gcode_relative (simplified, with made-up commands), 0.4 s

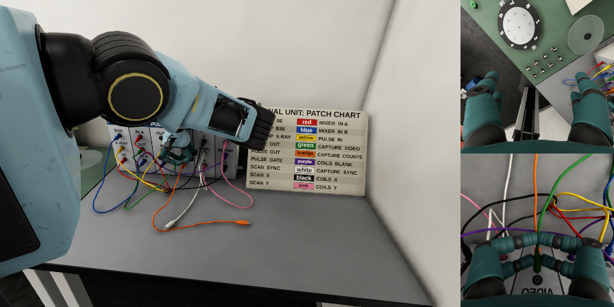R 424 -392 93, 0 0 -100, 57 82 0, 0, tips 19 -5 107, 19 6 107, -19 11 107, -19 -11 107. L 547 106 361, 0 0 -100, 29 -96 0, 112, tips 19 66 131, 19 -66 131, -19 -66 131, -19 66 131. Base. Camera -256 -198 520, 76 -44 -48, -49 -87 3

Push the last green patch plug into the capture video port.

T1 G91 G1 X7.7 Y-3.6 Z0.2 A0.0 B-0.4 C0.0 S0.0
